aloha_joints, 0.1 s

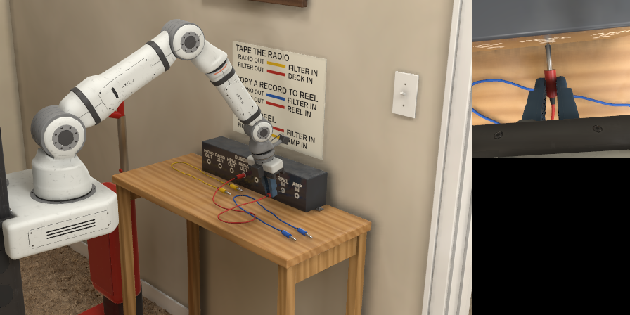R joints 5 55 90 8 20 -18, 706 -49 55, 26 3 -97, 10 -100 0, 12. Torso joints 584. Camera -571 -1616 879, 56 76 -33, 81 -59 0
[0.093, 0.958, 1.578, 0.145, 0.351, -0.322, 0.11, 0.584]

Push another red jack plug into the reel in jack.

[0.093, 0.964, 1.566, 0.154, 0.348, -0.330, 0.00, 0.584]
